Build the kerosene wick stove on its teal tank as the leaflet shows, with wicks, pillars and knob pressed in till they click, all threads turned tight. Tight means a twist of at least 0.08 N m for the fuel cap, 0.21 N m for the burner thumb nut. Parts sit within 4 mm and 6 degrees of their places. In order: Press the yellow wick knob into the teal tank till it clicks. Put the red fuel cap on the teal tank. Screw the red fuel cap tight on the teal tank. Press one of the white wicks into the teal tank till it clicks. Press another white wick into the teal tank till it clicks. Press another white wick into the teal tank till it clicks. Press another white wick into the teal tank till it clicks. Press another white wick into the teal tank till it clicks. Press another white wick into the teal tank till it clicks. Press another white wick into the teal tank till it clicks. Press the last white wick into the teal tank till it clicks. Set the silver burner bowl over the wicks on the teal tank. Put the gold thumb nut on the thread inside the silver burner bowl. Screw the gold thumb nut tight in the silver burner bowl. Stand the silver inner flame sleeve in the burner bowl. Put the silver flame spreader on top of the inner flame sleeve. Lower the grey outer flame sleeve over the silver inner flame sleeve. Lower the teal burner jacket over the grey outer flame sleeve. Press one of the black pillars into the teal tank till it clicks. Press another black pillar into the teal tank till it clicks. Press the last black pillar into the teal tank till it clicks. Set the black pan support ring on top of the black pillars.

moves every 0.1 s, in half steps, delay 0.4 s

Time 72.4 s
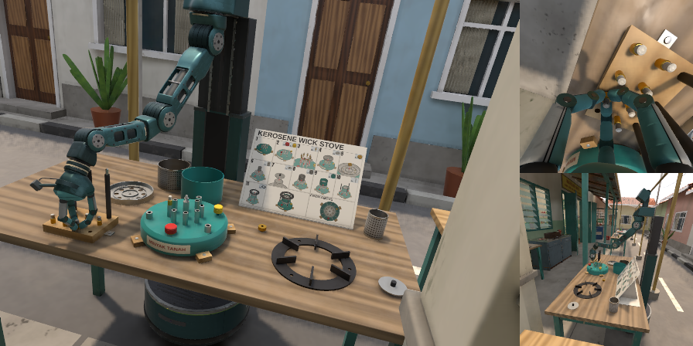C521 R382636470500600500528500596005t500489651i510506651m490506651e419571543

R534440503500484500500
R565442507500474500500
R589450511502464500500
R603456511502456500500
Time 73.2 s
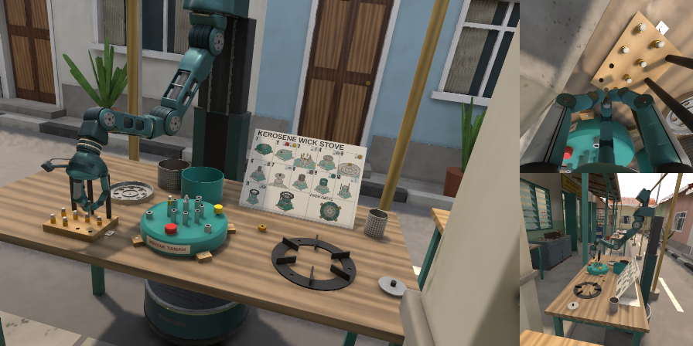C521 R393620471499600499511501599005t500490650i510506651m490506651e424575546

R611460511502442498500
R609460511502444500500
R603462509502450500500
R593470510502456498500
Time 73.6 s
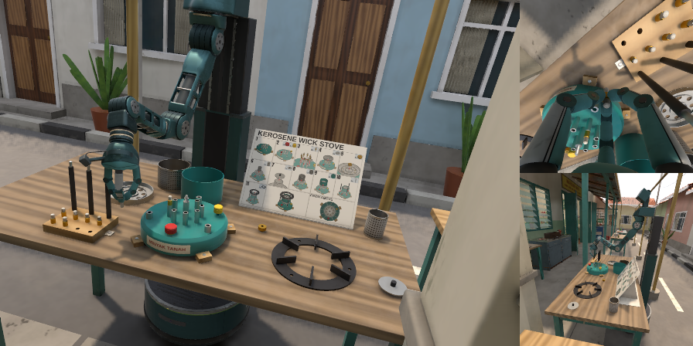C521 R415612473499600500474500597005t500490650i510506651m490506651e432578548

R571496508500466498500
R547524506500478498500
R522536502
R506530500502496500500
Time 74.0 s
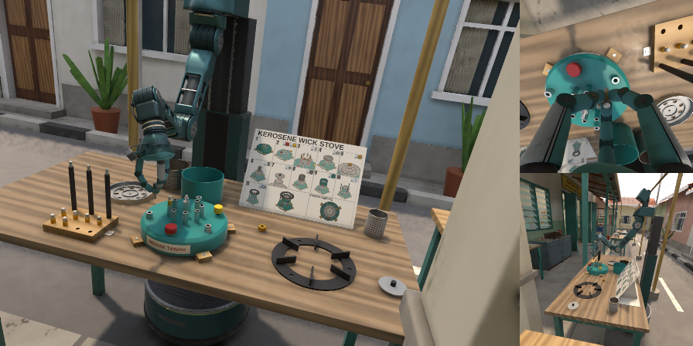C521 R437604476499600500440500580005t500490650i510506651m490506651e438578547

R500518500
hold
hold
hold
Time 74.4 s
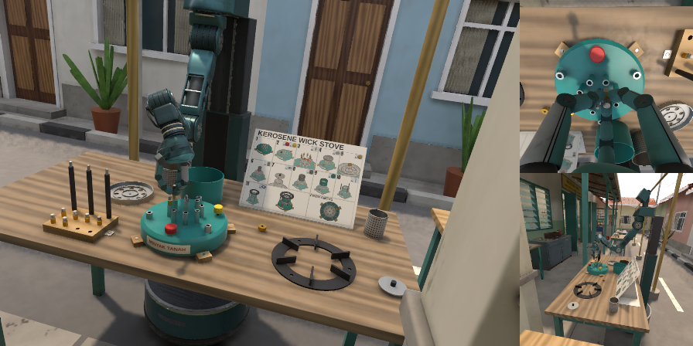C521 R448606477500600500427500568005t500490650i510506651m490506651e442579547

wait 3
R500508500
R500516500500500502500
R500524500
R500526500
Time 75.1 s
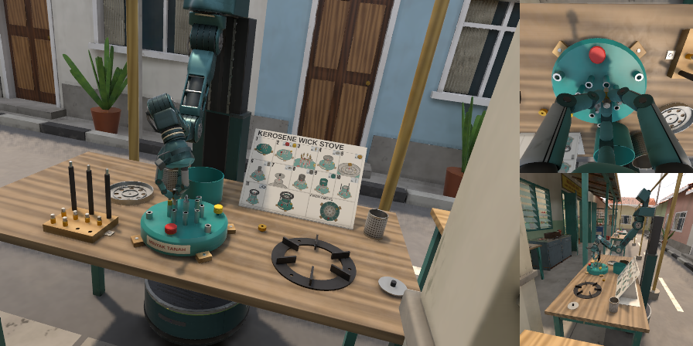C521 R448608477500600500426499568005t500490650i510506651m490506651e442579548

R500526500
R500522500
R500512500
hold
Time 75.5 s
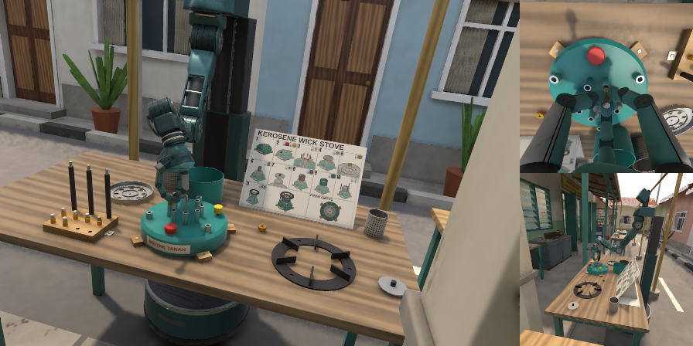C521 R448612477499600501426499568005t500490650i510506651m490506651e443580549

hold
R500510500
R500520500
R500526500
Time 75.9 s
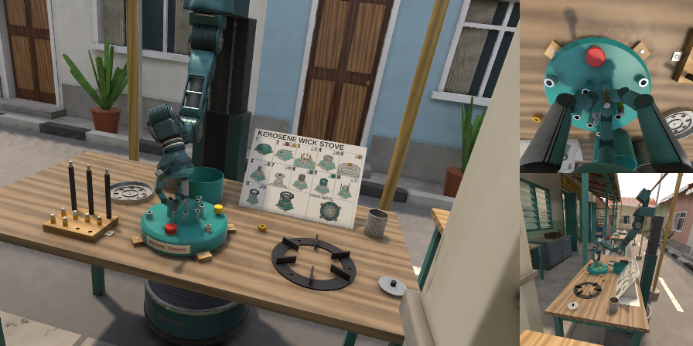C521 R448615477499600501426499568005t500490650i510506651m490506651e443581550

R500524500
R500526500
R500530500
R500532500
hold
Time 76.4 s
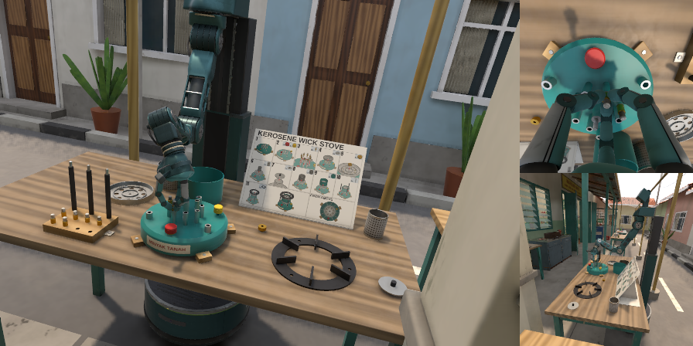C521 R448618477499600500426499568005t500490650i510505651m490506651e443581551

hold
hold
R500514498t500522486i471483477m529483477
R500502498t500500501i499500500m501500500
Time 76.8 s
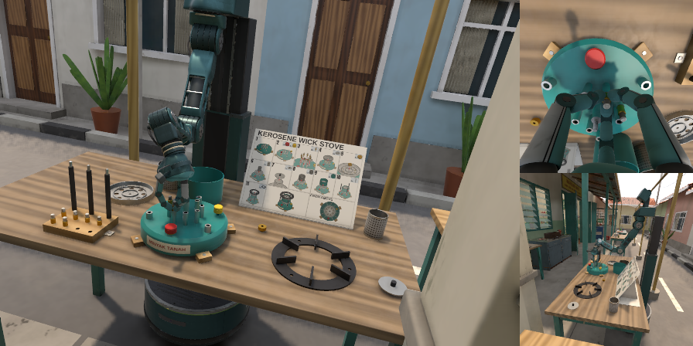C521 R448618477499600499426500568005t500490650i509505651m490506650e443581551

R500502498t500499500i501500500m499500500
hold
R500502500t500499499i501500499m500500499
hold
hold
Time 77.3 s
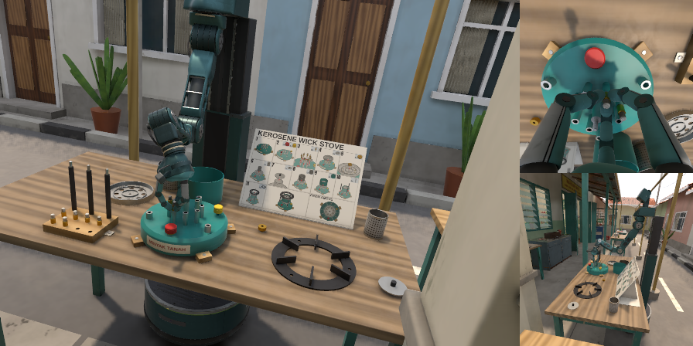C521 R448618477499600500426499568007t500488650i510506651m490506651e443581551

Rm501499499
R500498500
R500488500m502499499
R500472500t500499500m501499499
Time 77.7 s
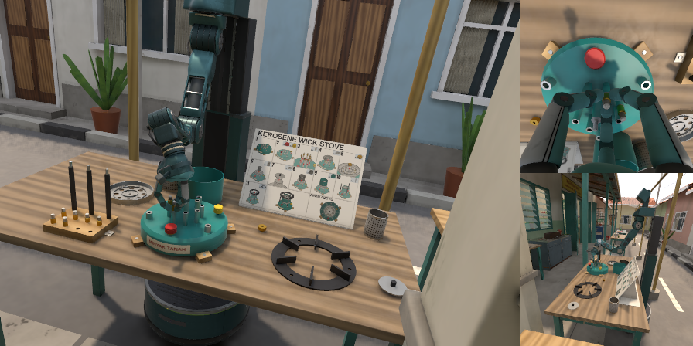C521 R448618477499600501426499568011t500486650i512507651m487507651e443581551

R498450500500502500500
R494438499500504500500i501501500m500500499
R472448498500512500500t500498501i503502501m497502501
R446472497502522500500t500497502m496502502
